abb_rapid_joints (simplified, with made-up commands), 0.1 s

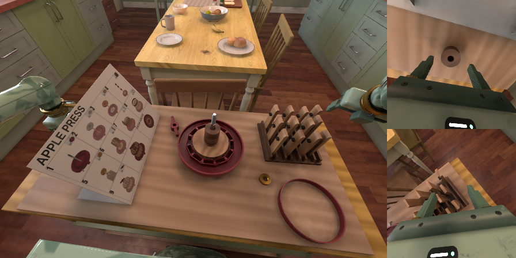R joints 60 65 -48 108 76 -97 90, 564 -420 234, 53 -23 -82, -42 -91 -1, 73. L joints 61 65 -63 74 105 -92 -56, 492 510 84, 1 -1 -100, -100 -1 -1, 83. Torso joints 289. Base. Head 7 52. Camera 161 9 597, 62 7 -78, 12 -99 0
T_ROB_R: MoveAbsJ [59.6,65.3,-48.3,108.1,75.8,-96.9,90.1], v10, fine, tool0;
T_ROB_R: g_MoveTo 73.1;
T_ROB_L: MoveAbsJ [61.0,64.9,-63.1,73.5,105.2,-92.2,-55.7], v10, fine, tool0;
T_ROB_L: g_MoveTo 82.6;
Set_torso [288.5];
Set_base [0.0,0.0,0.0];
Set_head [6.8,51.7];

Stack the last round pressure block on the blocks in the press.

T_ROB_R: MoveAbsJ [59.6,65.4,-48.3,108.0,75.9,-96.9,90.0], v10, fine, tool0;
T_ROB_L: MoveAbsJ [60.4,64.4,-63.1,73.0,104.4,-91.0,-56.2], v60, fine, tool0;
Set_base [0.1,0.0,0.0];
